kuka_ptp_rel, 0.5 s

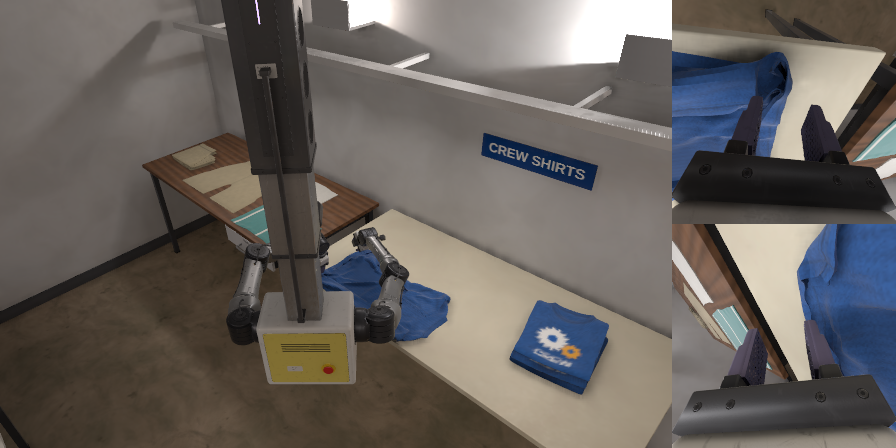R joints 73 14 -64 42 65 -47 -93, 816 -142 86, 63 31 -72, -64 -32 -70, 42. L joints 92 8 -108 64 86 -77 11, 658 51 67, 18 16 -97, 70 67 24, 44. Torso joints 255. Base. Camera -1154 -232 1529, 83 8 -55, 5 -100 -7

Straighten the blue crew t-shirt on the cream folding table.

R: PTP_REL {A1 0.07, A2 -0.06, A3 0.05, A4 -0.20, A5 0.06, A6 0.00, A7 -0.18}
L: PTP_REL {A1 0.01, A2 -0.11, A3 0.06, A4 -0.27, A5 0.04, A6 -0.03, A7 -0.17}
